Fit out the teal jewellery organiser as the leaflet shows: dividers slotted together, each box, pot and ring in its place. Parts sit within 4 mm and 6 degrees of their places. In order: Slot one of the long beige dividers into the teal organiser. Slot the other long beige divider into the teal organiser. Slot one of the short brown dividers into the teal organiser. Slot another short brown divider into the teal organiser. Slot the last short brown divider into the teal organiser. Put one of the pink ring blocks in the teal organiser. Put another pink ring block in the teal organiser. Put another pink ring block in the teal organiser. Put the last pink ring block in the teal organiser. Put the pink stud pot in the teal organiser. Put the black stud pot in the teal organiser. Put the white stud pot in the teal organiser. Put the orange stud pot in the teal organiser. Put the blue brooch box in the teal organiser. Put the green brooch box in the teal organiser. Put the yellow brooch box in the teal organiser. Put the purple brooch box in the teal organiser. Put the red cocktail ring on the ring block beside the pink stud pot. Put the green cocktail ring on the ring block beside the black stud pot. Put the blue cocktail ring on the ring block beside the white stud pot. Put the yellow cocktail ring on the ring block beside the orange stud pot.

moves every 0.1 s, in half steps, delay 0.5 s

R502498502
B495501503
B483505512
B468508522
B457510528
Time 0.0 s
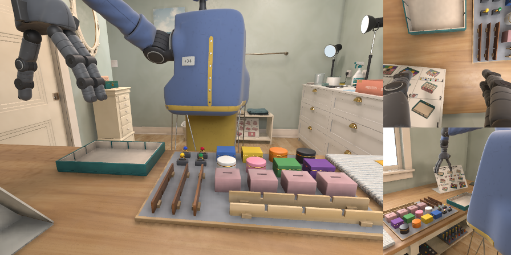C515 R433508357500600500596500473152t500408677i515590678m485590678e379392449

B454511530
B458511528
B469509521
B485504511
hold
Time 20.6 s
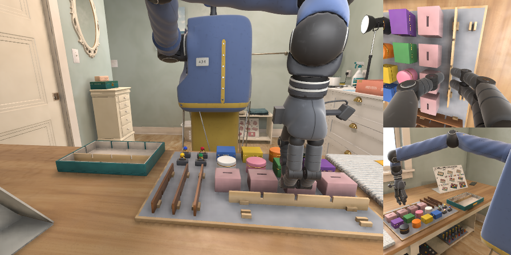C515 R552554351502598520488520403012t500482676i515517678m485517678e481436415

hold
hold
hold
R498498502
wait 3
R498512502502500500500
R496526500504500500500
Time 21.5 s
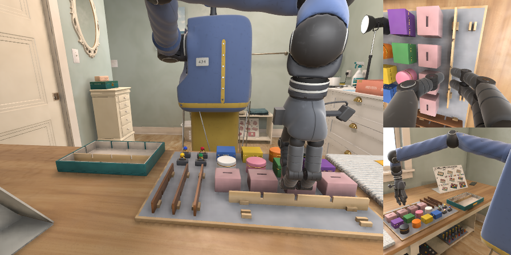C515 R552555351502598520488520403012t500482676i515517678m485517678e481437415

R496536498
R498538498502500500500
R498534502
R500526504t500504500i500496500m500495500
R502512502t500505500i500495500
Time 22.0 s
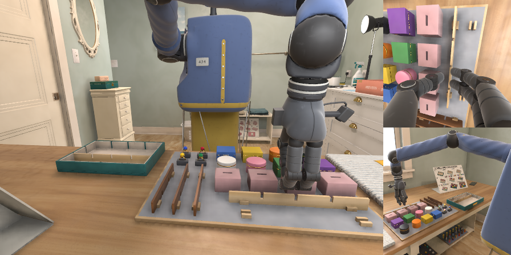C515 R552557351503598521488521403012t500482676i515517678m485517678e481439415

R502504502t500505500i500495500m500495500
Rt500505500i500495500m500494500
Rt500499500i500498500m500499500
Rt500507496i500495497m500494497
R500498504498500500500t500515492i500489494m500489494
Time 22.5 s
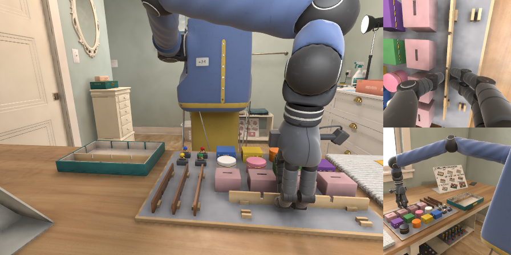C515 R551566350503597523488523403009t500484677i515515678m485515678e482446414

R500488506486500503500t500521489i500485493m500484492e476480501
R500474508474500504500t500519491
R500460508470500504500
R500454508474500502500
R498438506484500501500i500485493
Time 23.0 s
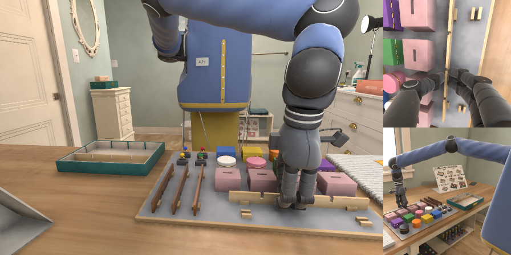C515 R551567350503597522488522403001t500487676i515511678m485511678e482446414

R489426511e477450513
R460442528e449460513
R429470548e411476513
R411490559e395484516
R408498562502500498500e393488520
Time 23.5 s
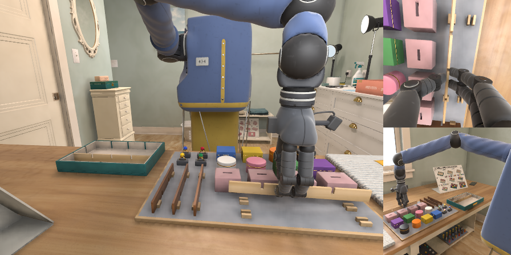C515 R551558351500600501488501401000t500489675i515511677m485510678e469433416

R407500562e395494522
R409498561e399496526
R412500563e399506528
R409502561e396520530
R409500561502502500500e398522534
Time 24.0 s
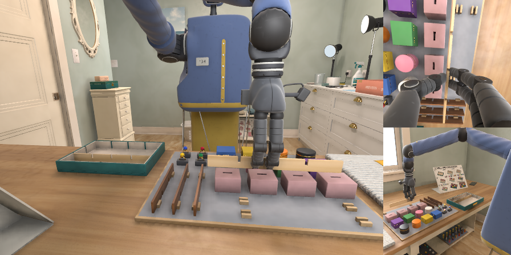C515 R534548362500600499487499401000t500489675i515511677m485510678e445424421

R409502561
R409500561
R409500561e411504549
R411500561e415500553
R411500561e413504559
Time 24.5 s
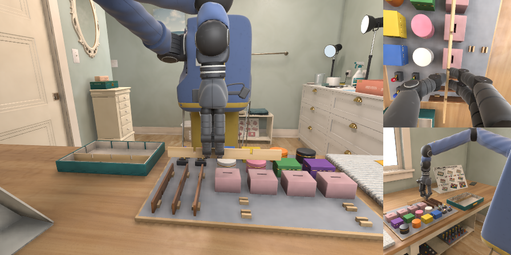C515 R509549379501600499487499401000t500489675i515511677m485510678e416425431

R409500561e416506563
R409500559e412508569
R411498559e414510573
R411500561502502500500t500516493i500484493m500484493e420512577
R411500561e423510583
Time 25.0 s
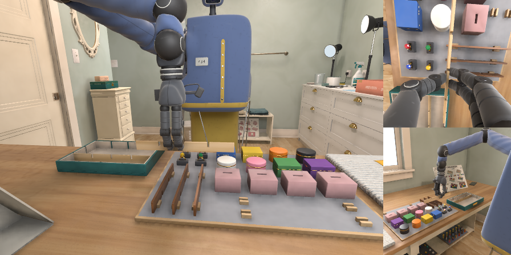C515 R484549396502600499487499401000t500489675i515511677m485510678e390426446

R409500561
R409500561
R411498559
R419502555e441520590
R431508550e453518579
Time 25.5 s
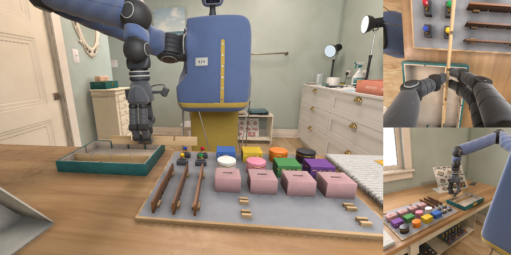C515 R458550413502600500486500401000t500489675i515511677m485510678e367428468

R454514533
R475522520
R490520507
R498512502
R502504502
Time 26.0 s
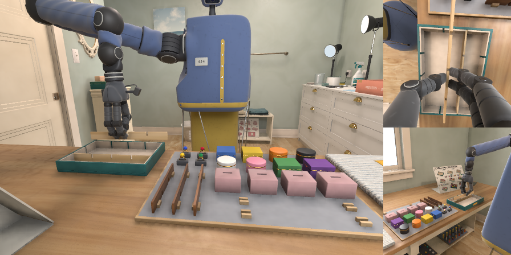C515 R434551429503600500486500401000t500489675i515511677m485510678e349433494

R502500504
hold
hold
R502498500
hold
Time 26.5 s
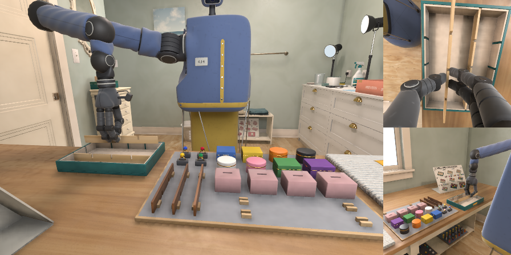C515 R429556433502600500486501401000t500489675i515511677m485510678e347437496

hold
hold
hold
hold
R504496502
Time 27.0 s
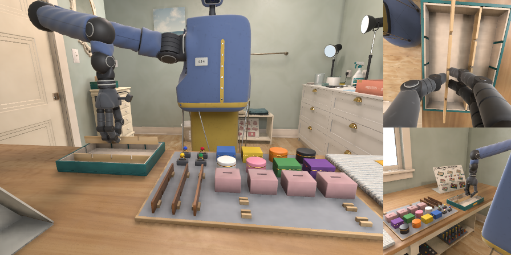C515 R429556433502600500486501401000t500489675i515511677m485510678e347437496

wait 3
R500500502496500500500
R498504502492500498500
R498506504490500497500
R498508502490502497500
R500508502
R502506502498498498500
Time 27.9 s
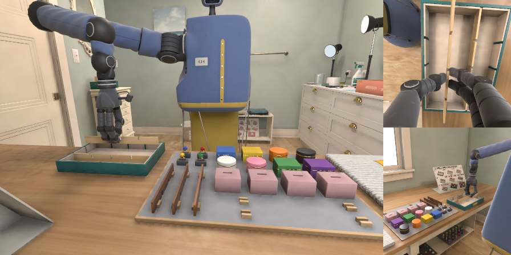C515 R429557433502600499486499401000t500489675i515511677m485510678e347437497

R504502500
R502498498500496500500
R502498496500494502500
R502498496500494502500
R502498498500494500500
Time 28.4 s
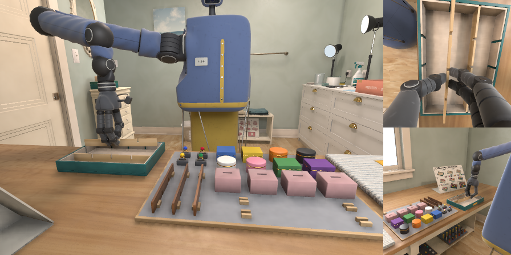C515 R428559433504600493485494401000t500489675i515511677m485510678e344441502

R502498502500498502500
R500500508500502504500t500516493i500483492
R500502508500504504500
R500502506500502504500
R502502502500500504500
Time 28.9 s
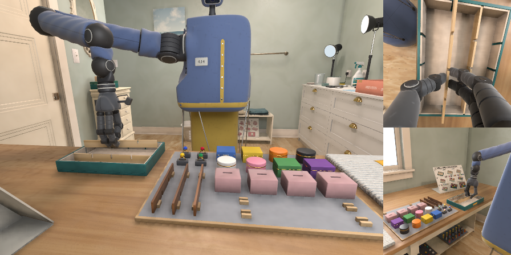C515 R428560432504600494490494401000t500489675i515511678m485510677e344441501

R502502500500502504500
R502500498500506502500
R502498496500506500500
R502498498500504500500
R504500502500500500500e502496500
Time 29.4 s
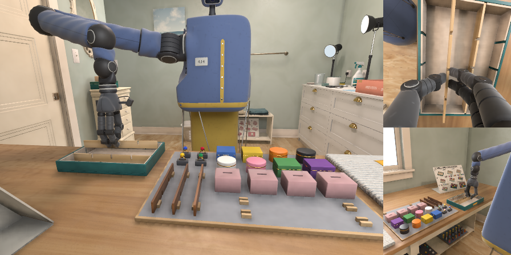C515 R428561433500600494489494401000t500489675i515511677m485510678e346440498

R504504504500496502500
R504506504
R504508502
R502508502
R502508502
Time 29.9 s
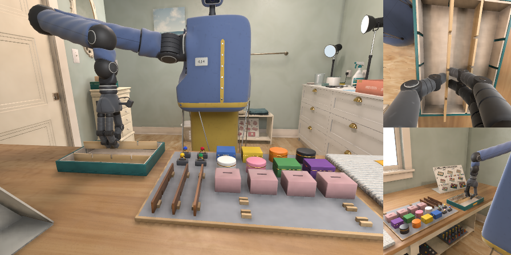C515 R428561432500600494486494401000t500489675i515510677m485510678e346440497

R504508502
R504508502
R504508502m500483492
R504508502
R502510502
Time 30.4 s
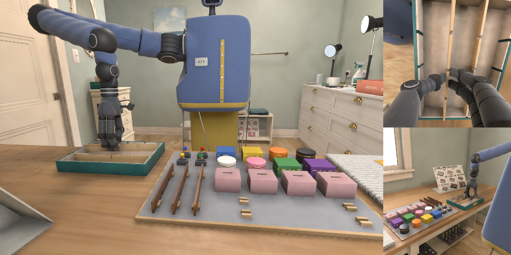C515 R428564433499600494487494401000t500489676i515510677m485510678e347440496

R502510502t500510496i500490496m500490496
R502506502t500502499i500498499m500498499
Rt500499500i500501500m500501500
Rt500498500i500502500m500503500
Rt500497500i500503500m500503500
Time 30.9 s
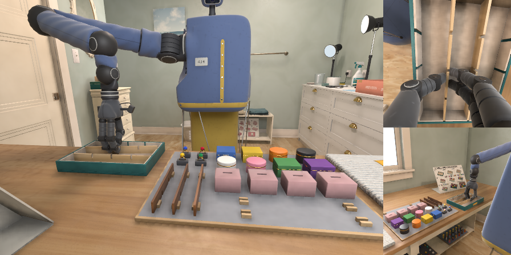C515 R428566433499600494487494401000t500489676i515510677m485510678e347442495

Rt500496500i500503500m500504500
hold
Ri500502500m500503500
Rt500498500i500502500m500502500
Ri500502500
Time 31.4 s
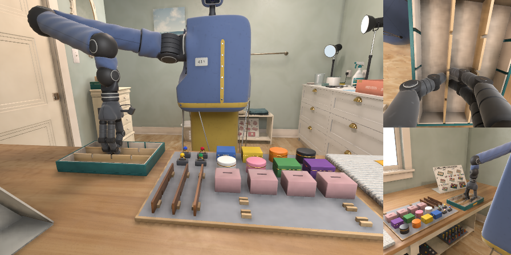C515 R428568433499600494487494401005t500486676i515513678m485513678e347442495

hold
Rt500499501
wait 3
R502480502
R504460500
R506438498500498500500e497474516
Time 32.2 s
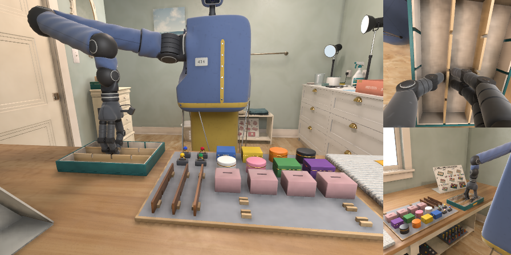C515 R428568433499600494487494401014t500481677i515517678m485517678e347442495

R512426491500492500500e503468510
R536444468502472500500e522466471
R559472440502454500500e546470429
R570490426502446502500e555476413
R572498426502444502500e559486410
R572500428502442500500e559490416
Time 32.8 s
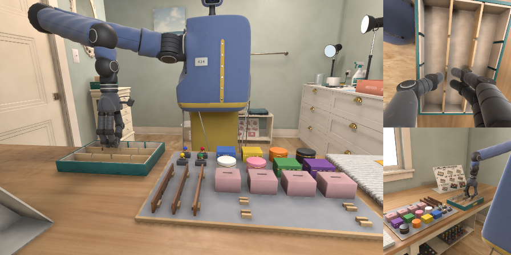C515 R429556431500600493490493401014t500481677i515517678m485517678e347437497

R572498428502442500500e561488420
R572498428500444500500e569486422
R572498428500444500500
R572500428500442502500
R572500428500442502500
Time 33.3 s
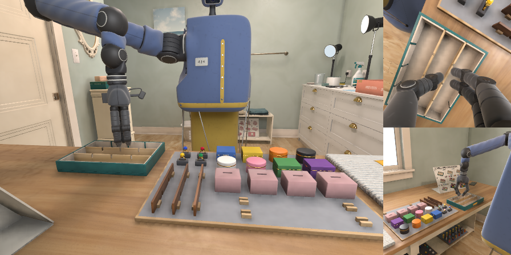C515 R447553412501600497539497408014t500481677i515517678m485517678e363429473

R572498428498444502500e580492435
R568498430498446500500e583490441
R560498438498452500500
R551498449498460502500
R538498464498470502500
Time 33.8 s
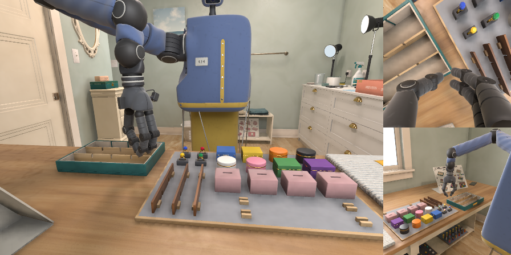C515 R464554393501600500578499438014t500481677i515517678m485517678e380426455

R527498476498480500500
R515498487498488500500
R510498493498494500500
R508498498498496500500
hold
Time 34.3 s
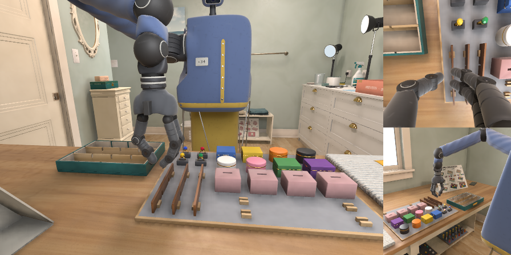C515 R480554375500600501598500481014t500481677i515517678m485517678e403423438

hold
R502498500500500500500
hold
hold
R502496502
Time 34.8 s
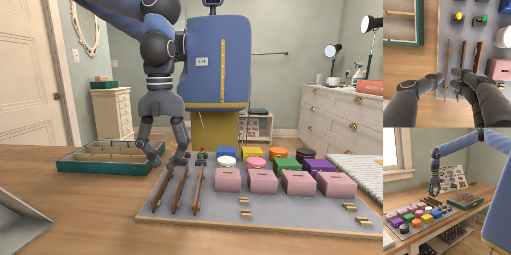C515 R483554373500600500599500488014t500481677i515517678m485517678e406423437

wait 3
R500512496
R500526492
R500536492e507524488
R500538496e503524490
R500534500e501528490
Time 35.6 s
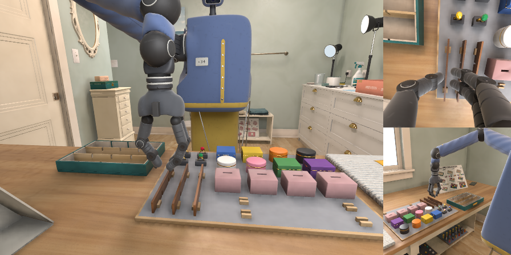C515 R483554372500600500599500488014t500481677i515517678m485517678e406423436

R502526502t500505500i500496500m500496500e502524492
R502514502t500506500m500495500e504514494
R502504502t500506500i500496500m500495500
Rt500506500i500495500m500495500
Rt500506500m500495500
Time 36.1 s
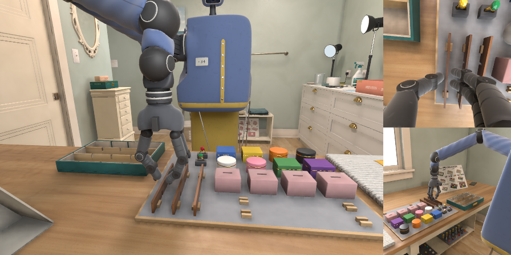C515 R482564371500600500599500488014t500481677i515517678m485517678e407429434

Rt500501500i500499500m500499500
R502496502t500508496i500495498m500494497
R502484502t500516492i500488495m500488494
R502466502t500522488i500484492m500483492
R502450502t500520489
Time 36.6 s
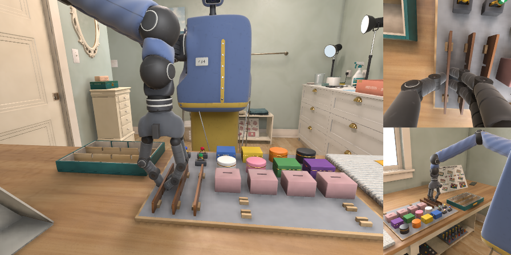C515 R482566371500600500599500488002t500488678i515512678m485512679e408430433

R498442504t500521490i500484493m500483493
R485438515502500500500t500520490e485466521
R468438528e466464534
R445458547e443478545
R426486563502502500500e425494553
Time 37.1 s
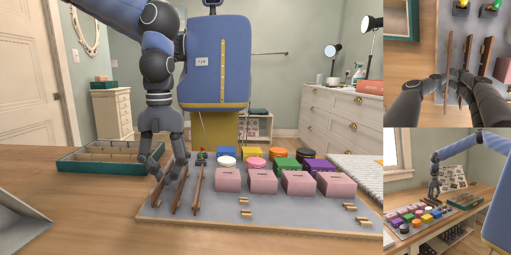C515 R482561371500600500599500488000t500490676i515511678m485511678e407428434

R418502567e421504555
R420502567e423504559
R422502569e426506563
R420500569502502502500e428508564
R420498567e430510568
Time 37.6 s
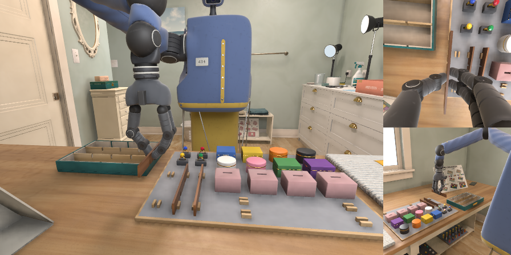C515 R470548381500600500599500487000t500490676i515511678m485511678e394419446

R420500567e432512572
R420502569504500500500e432514576
R420500567e434516578
R420502567e437518582
R422500565e443520584
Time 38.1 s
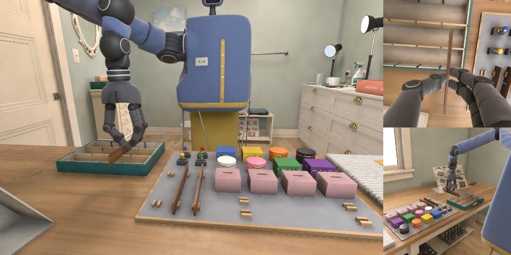C515 R448549399500600501599500486000t500490676i515511678m485511678e373420465

R429504560502502502500
R441506552
R462514534
R481518517
R492514508
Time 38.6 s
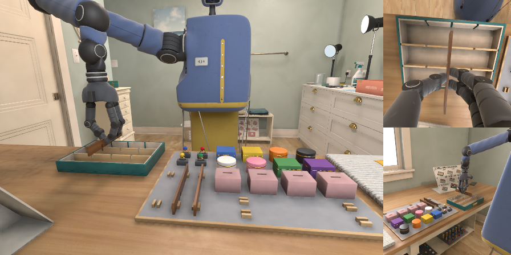C515 R425550418501600502599499486000t500490676i515511678m485511678e355424489

R498508504
R500504502
R502502502
hold
hold
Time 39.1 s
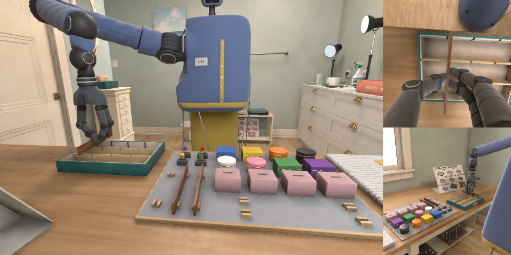C515 R415554426501600503599500485000t500490676i515511678m485511678e348429499

hold
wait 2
R500498500502500498500
R496502500502500494500
R494506498503500490500
R496506498503498490500
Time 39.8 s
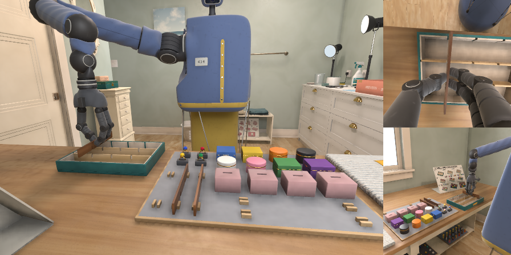C515 R415556426500600503599500485000t500490676i515511678m485511678e348430499

R498506498504500494500
R502504502504500498500e496516498
R504502502500494500500e494522500
R506500502498492500500e494518502
R506500502498492500500e498514498
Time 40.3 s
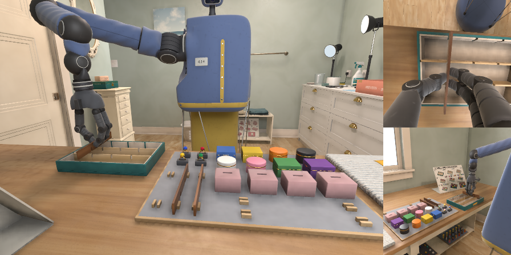C515 R414557426507600505599494485000t500490676i515511678m485511678e346432501

R504500500498494502500
R498502500496500502500
R496502500492504500500
R498502502490504501500
R502502502
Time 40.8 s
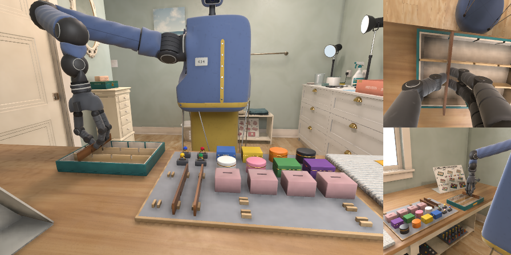C515 R414558426507600506599493490000t500490676i515512678m485510678e346436501

R504500500496504500500
R506500500498506500500
R508500500500506500500
R506500500500504500500
R502500502498500500500
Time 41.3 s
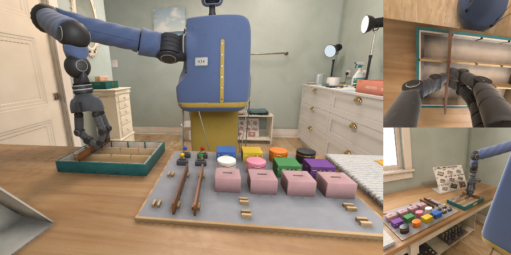C515 R414560426506600501599494489000t500490676i515511678m485511678e344438504

R500504502498496500500
R500508502
R500508502
R500508502
R502510502
